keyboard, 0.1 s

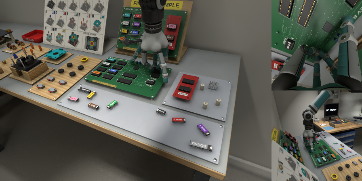R 43 383 597, 1 100 0, 77 0 63, 5, tips 0 -9 145, 99 -32 141, 6 9 146, -7 9 146, -90 -29 145. Camera 406, -5 64 77, 100 7 0

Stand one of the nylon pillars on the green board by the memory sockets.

> f3 z25
